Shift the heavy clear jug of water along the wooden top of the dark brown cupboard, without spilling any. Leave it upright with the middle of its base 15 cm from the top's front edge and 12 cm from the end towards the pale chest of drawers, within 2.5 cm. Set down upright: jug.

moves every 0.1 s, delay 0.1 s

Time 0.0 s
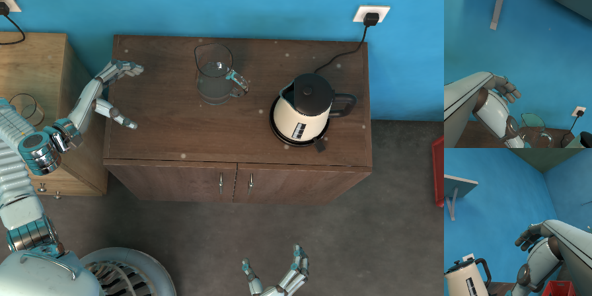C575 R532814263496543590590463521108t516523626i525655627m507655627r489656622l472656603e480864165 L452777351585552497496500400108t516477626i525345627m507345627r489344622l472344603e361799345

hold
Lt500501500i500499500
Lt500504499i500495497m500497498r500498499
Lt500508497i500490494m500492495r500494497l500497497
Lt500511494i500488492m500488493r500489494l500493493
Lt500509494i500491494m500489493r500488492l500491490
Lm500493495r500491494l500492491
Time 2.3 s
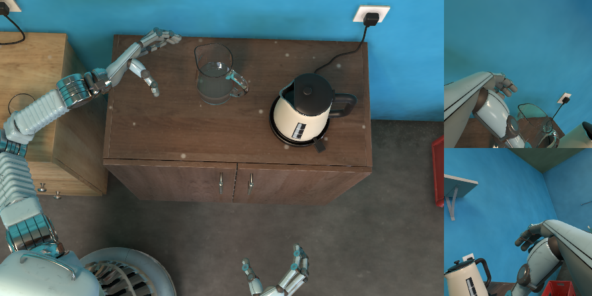C575 R532814263496543590590463521108t516523626i525655627m507655627r489656622l472656603e480864165 L467812386587536467466497406108t516491619i525330618m507330618r489329613l472336594e357834335

L508538531499505494500
L509533527499505494500
L510528521499505494500
L510520513499504495500
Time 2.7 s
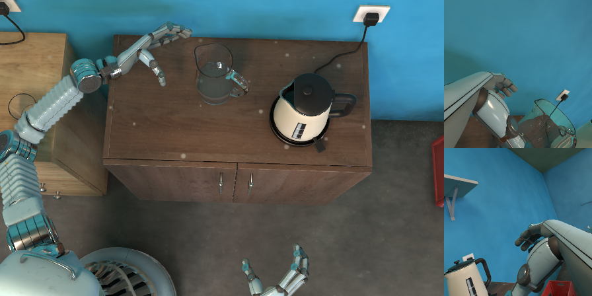C575 R532814263496543590590463521108t516523626i525655627m507655627r489656622l472656603e480864165 L471827397587528458457499410108t516491619i525330618m507330618r488329613l472336594e361840334

L509512506499503497500
L506505501500502498500
hold
hold
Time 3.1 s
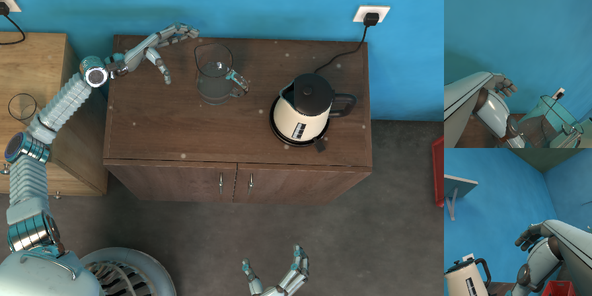C575 R532814263496543590590463521108t516523626i525655627m507655627r489656622l472656603e480864165 L475832399586523454452501412108t516491619i525330618m507330618r488329613l472336594e369845334

hold
L501500500i500501501m500501501r500501500l499497497
L506502500
L512504499t500499500i500502502m500502502r500502501l500499499
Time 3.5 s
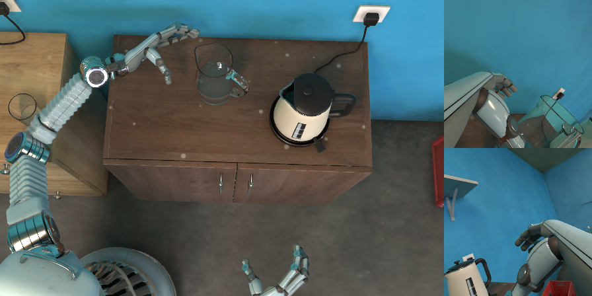C575 R532814263496543590590463521108t516523626i525655627m507655627r489656622l472656603e480864165 L475832400586523454453501412108t516491619i525330618m507330618r488329613l472334593e369845334

L519508497
L524511494i500501500m499500500r500502502l500501502
L525513491i500501500m500501500r500501501
L524513489
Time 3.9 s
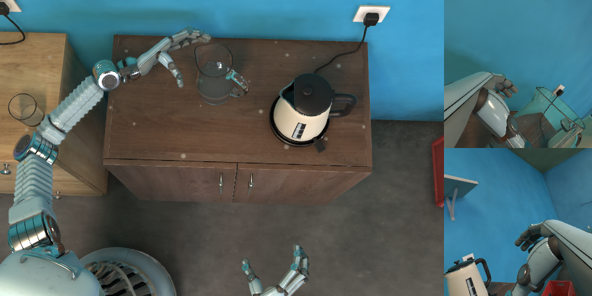C575 R532814263496543590590463521108t516523626i525655627m507655627r489656622l472656603e480864165 L484836398586523454453500412108t516489620i525332619m506332619r489331615l472335593e374847335

L522511489m500501501
L519509490i500500501
L515507492
L512505493t500495503i500505503m500505503r500505503l500502502
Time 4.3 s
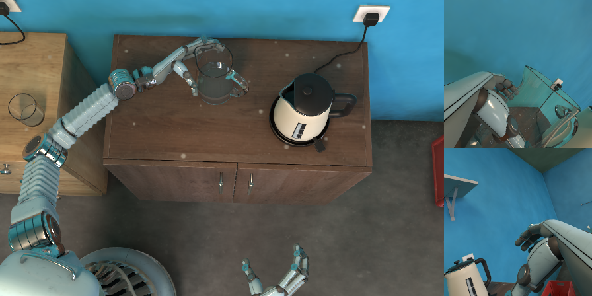C575 R532814263496543590590463521108t516523626i525655627m507655627r489656622l472656603e480864165 L494841393586524454453500412108t516489620i525332620m506333620r489332615l472335593e379849335

L509503494i500506503
L506502496i500505503m500505503r500505503l500501502
L503501498t500497503i500504503m500505503r500505503
Lt500497503i500504503m500505503r500505503l500501502
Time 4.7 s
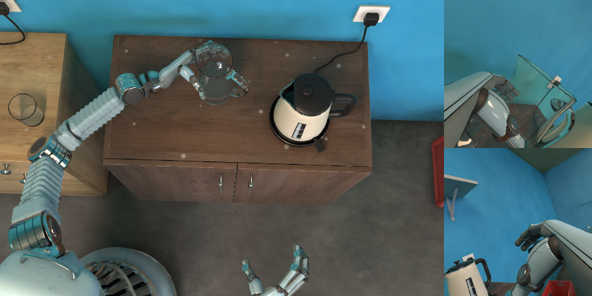C575 R532814263496543590590463521108t516523626i525655627m507655627r489656622l472656603e480864165 L497843391586523454453500412108t516484623i525338623m506338623r489337618l472337595e382851334

L500499500t500495503i500505503m500505503r500505503l500503503
Lt500495501i500505502m500505502r500505502l500504504
Lt500496500i500505501m500505501r500505501l500506505
Li500505501m500505501r500505501l500503503
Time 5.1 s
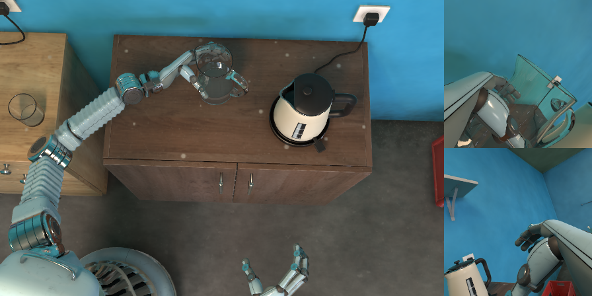C575 R532814263496543590590463521108t516523626i525655627m507655627r489656622l472656603e480864165 L497843392586524454453501412108t516479626i525345627m506345627r489344622l472342601e382851334

Lt500501500i500506500m500506500r500506501
L500500499499500500500t500503499i500506500m501500500r500501500
Li500505500
Li500505500m500499500
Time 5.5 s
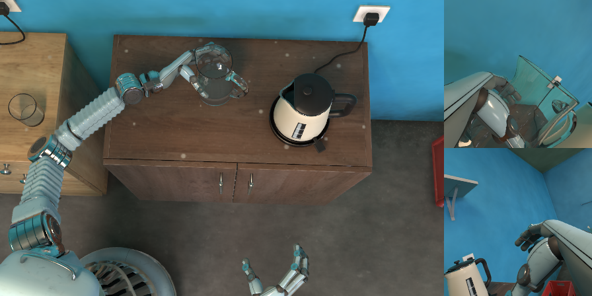C575 R532814263496543590590463521108t516523626i525655627m507655627r489656622l472656603e480864165 L497843391586523454453500412108t516477626i525352627m507348627r489348622l473345603e382851334

Lt499497501i500504501m500504500r500502501
Lt500489503i500508503m500507501r500503501l500501501
Lt500482503i499511503m500508501r500503501
Lt500488502i499512503r500503501
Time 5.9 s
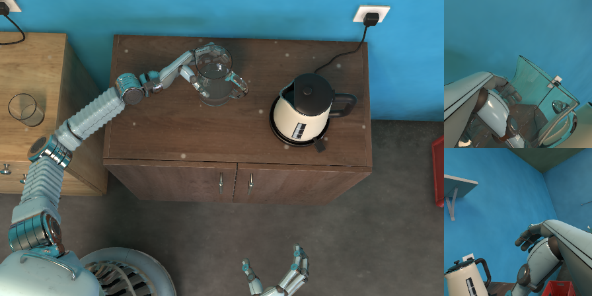C575 R532814263496543590590463521108t516523626i525655627m507655627r489656622l472656603e480864165 L497843391586523454453500412104t516473628i525355628m507351627r489349623l473345604e382851334

Lt500490501i499512502m500507501r500504501l500501501
L496500498t500487500i499517501m500512500
L491501496
L485501495l500501501
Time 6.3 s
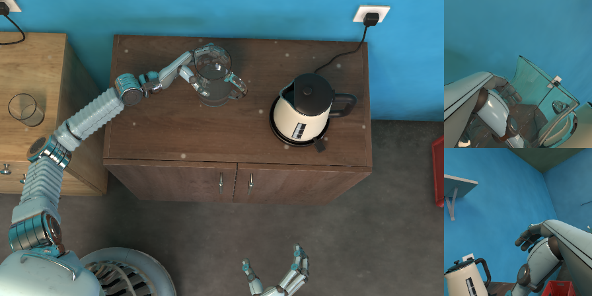C575 R532814263496543590590463521108t516523626i525655627m507655627r489656622l472656603e480864165 L496843391586523454453500412098t516469627i525357628m507353627r489350623l473346604e381851334

L481501494
L477501492500499500500
L474501491
L472501490
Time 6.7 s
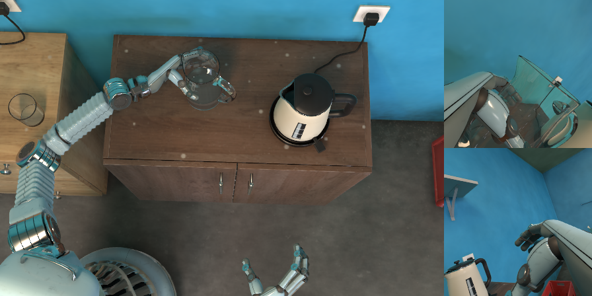C575 R532814263496543590590463521108t516523626i525655627m507655627r489656622l472656603e480864165 L488843388586523455454500411098t516470627i525358628m507354627r489351623l473346605e374852331

L472501490500500500500e471497489
L472501490500499500500
L472501490
L472501489
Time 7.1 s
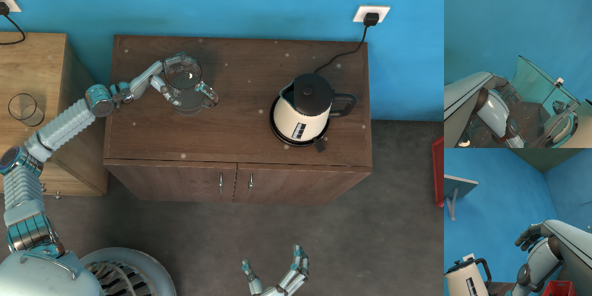C575 R532814263496543590590463521108t516523626i525655627m507655627r489656622l472656603e480864165 L476843384587524457455500411098t516470627i525358628m507354627r489351623l473346605e362851326

L472501489500500500500
L471501490
L471501490500499500500
L473501490
